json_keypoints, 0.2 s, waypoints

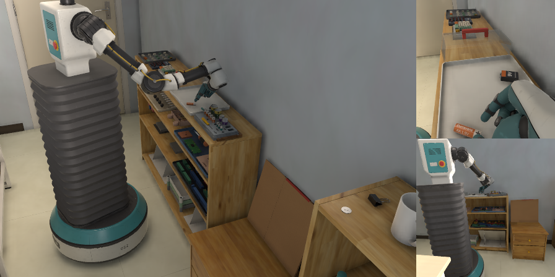R 462 -343 918, -38 42 -82, 74 68 0, 10, tips 15 29 124, 15 64 125, 6 44 74, -10 40 66, -21 39 60. Base. Camera -681 -1734 1723, 57 65 -50, 76 -65 3
{"arm": {"points": [507.5, -392.8, 1017.1, 450.4, -353.0, 918.2, 472.7, -332.5, 918.1], "thumb": [14.8, 28.5, 123.9], "index": [15.1, 63.9, 125.2], "middle": [6.3, 43.7, 74.1], "ring": [-10.0, 40.2, 65.9], "little": [-21.4, 38.8, 59.8]}, "base": [0.0, 0.0, 0.000]}

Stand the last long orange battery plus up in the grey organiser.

{"arm": {"points": [506.1, -391.3, 1014.2, 448.7, -351.9, 915.2, 471.9, -330.6, 915.2], "thumb": [14.4, 27.8, 124.0], "index": [14.7, 65.1, 125.2], "middle": [6.3, 43.7, 74.4], "ring": [-10.0, 40.3, 66.3], "little": [-21.3, 38.9, 60.2]}, "base": [0.1, 0.0, 0.000]}
